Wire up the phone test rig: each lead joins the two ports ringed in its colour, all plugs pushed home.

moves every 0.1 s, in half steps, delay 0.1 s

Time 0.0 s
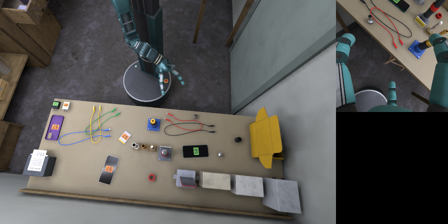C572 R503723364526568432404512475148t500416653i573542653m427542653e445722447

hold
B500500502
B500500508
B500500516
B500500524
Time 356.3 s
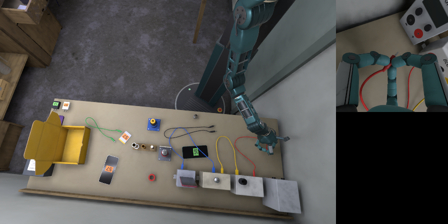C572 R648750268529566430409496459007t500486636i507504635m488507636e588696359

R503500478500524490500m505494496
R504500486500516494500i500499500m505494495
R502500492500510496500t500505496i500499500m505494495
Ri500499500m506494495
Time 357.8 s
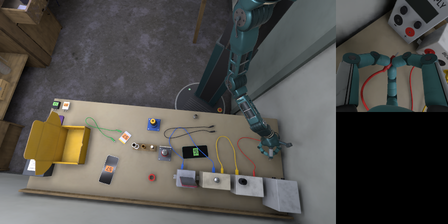C572 R648750262520564426403504478008t500487636i508505635m488507636e590697358

Rm505494495e496532506
Rm505494495e498534506
Rm505494495e498536504
Ri500499501m505494495e498540504
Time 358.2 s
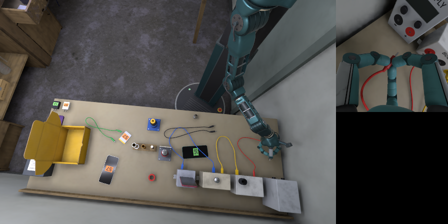C572 R648750263520564426403504478008t500487636i508505635m488507636e590704360

Rm505494495e498542502
Rm505494495e500542502
Ri500499500m505494495e500542500
Rm505494495e500542498
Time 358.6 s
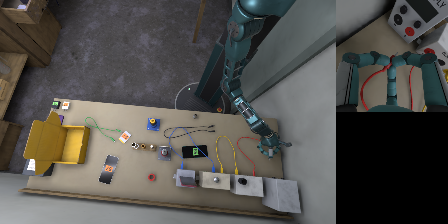C572 R648750263520564426403504478008t500487636i508505636m488507636e589713360

Rm505494495e502542498
Ri499499499m505494495e502540496
Rm505494495e502540496
Ri500499500m505494495e504540494
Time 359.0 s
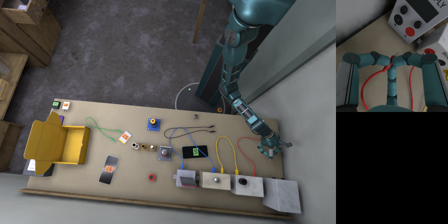C572 R648750263520564426403504478008t500487636i508505636m488507636e590722360

Ri500499500m505494495e504540492
Ri500499500m505494495e504538492
Ri500499500m505494495e504536492
Ri500499500m505494494e506536490
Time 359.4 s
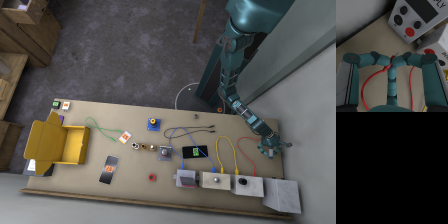C572 R648750263520564426403504478008t500487636i508505635m488507636e590730358

Ri500499500m506494494e506532490
R500500500m506494495e504526492
Rm506494495e504520494
R500502500m506494495e502516496
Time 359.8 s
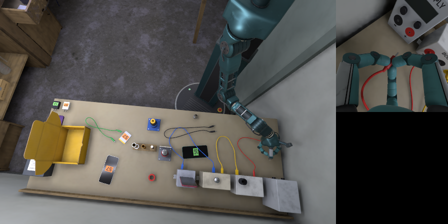C572 R648750263520564426403504477008t500487636i508505635m488507636e591737356

R500502500m506494495e502512496
Rm506494495e502508498
Rm506494495
Rm506494495
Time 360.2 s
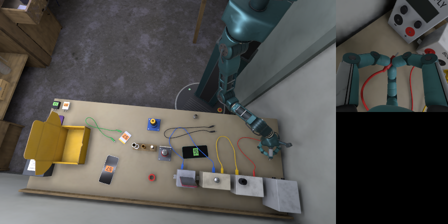C572 R648750263520564426403504478008t500487636i508505635m488507636e592740355

Rm506494494
Rm506494494
Rm506494495
Rm506494495
Rm506494495
R500504492m506494495
R501508482498504500500m506494494
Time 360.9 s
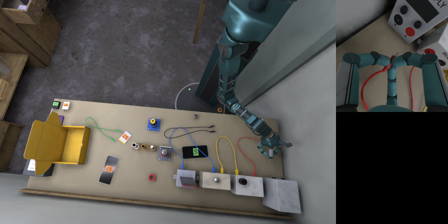C572 R648750263520564426403504478008t500487636i508505635m488507636e592740355

R503514466496508500500m506494494
R504522450494512500500m506494494
R504526442494514498500m506494495
R502526442494512498500i499499500m506493495
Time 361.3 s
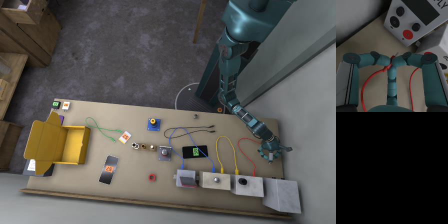C572 R649753255516562423402504483008t500487636i508505635m488507636e594738352

R498524454496508500500t500506496i499498499m507493494
R497518468t500506495i498498498m507492493
R497510482t500506496i499498500m507493494
Rt500505496i501500501m505494495
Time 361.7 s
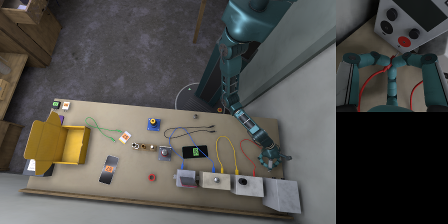C572 R649758245511560421401504489007t500487636i508504634m488507636e596735347

Ri501500502m505494495
Ri501500501m506494494
Ri500499500m506494494
Ri500499500m506494495
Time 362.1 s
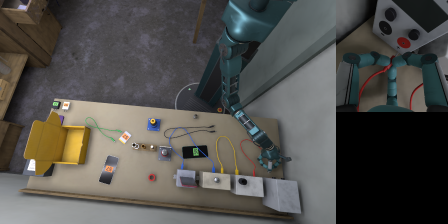C572 R649758244511560421401504489008t500487636i508505635m488507636e596735346

Ri500499500m506494495
R500498498500500498500i500499500m506494495
R500498496498500494500i500499500m506494495
R500496490496498488500i500499500m506494495
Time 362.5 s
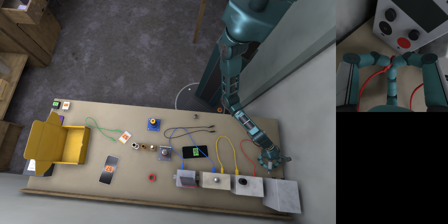C572 R649758244512560420401505489008t500487636i508505635m488507636e596735346

R498496486493496482500i500499500m506494495
R497494484493496480500i500499500m506494495
R497494484493496482500i499499500m506494495
R498496486494498486500m506494495
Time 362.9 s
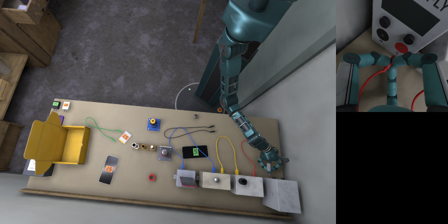C572 R649757241521554419402516486008t500487636i508505635m488507636e594735346

R498498486496498490500m506494495
R498500490m506494495
R498500494t500505497m506494495
R500504498m506494495
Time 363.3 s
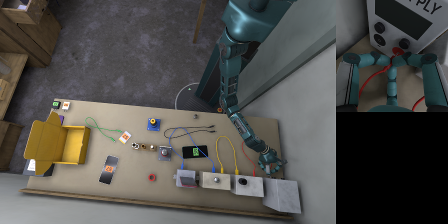C572 R648757238525551418404522484008t500487636i508505635m488507636e593735345

R500504498m506494495
R500504496m506494495
R500502494m506494495
R498498496m506494495
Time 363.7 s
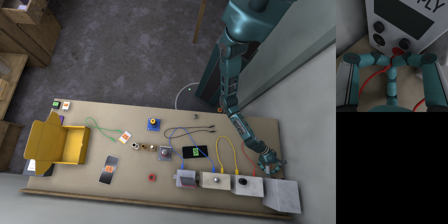C572 R648757238525551417404522484008t500487636i508505635m488507636e593735344

R496496498i500499500m506494495
R496496500i500499500m506494495
R496496500i500499500m506494495
R498496498t500502498i499499499m504496497
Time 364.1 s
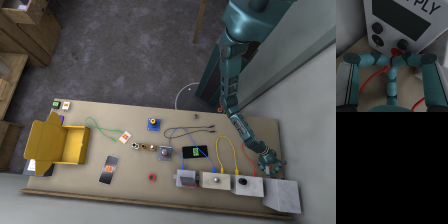C572 R648757237525551418404522484007t500487636i508505635m488507636e593734344

R498496496m504496497
R498498494m504496497
R498500492t500504498i499499499m505496496
Rt500504497i498499498m505495495
